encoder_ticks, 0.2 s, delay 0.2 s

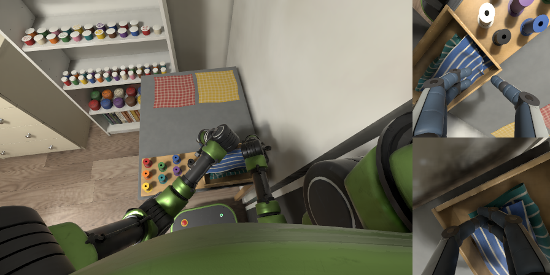R joints 4 -21 108 -24 -50 -154, 387 -293 31, 0 -13 -99, -92 38 -5, 0, tips 0 4 141, 12 2 144, -12 0 143. L joints -52 9 96 -41 -102 -98, 402 -79 126, 0 0 -100, 77 64 0, 34, tips 0 26 145, 12 -25 147, -12 -25 147. Torso joints 703. Base. Camera 93 -12 907, 43 -8 -90, -18 -98 0
2089,1810,3282,1776,1480,294,0,0,4,141,12,2,144,-12,0,143,1452,2149,3136,1577,884,935,34,0,26,145,12,-25,147,-12,-25,147,703,0,0,2048

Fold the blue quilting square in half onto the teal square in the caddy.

2070,1810,3274,1715,1476,324,0,0,25,126,12,-17,133,-12,-18,133,1452,2149,3136,1577,884,935,34,0,26,145,12,-25,146,-12,-25,146,703,0,0,2048
